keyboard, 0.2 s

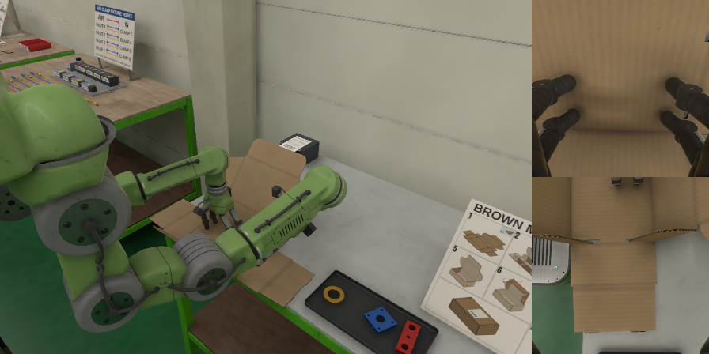R 32 690 773, -38 87 32, 64 0 77, 126, tips 18 -101 127, 18 102 129, -18 102 129, -18 -102 129. L -134 797 933, 3 100 2, -76 1 65, 79, tips 18 48 146, 18 -48 146, -18 -48 147, -18 48 146. Base. Camera 1614, 0 54 84, 100 0 0

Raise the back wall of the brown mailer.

R> d4 f12 i1 q2 j2 L> z10
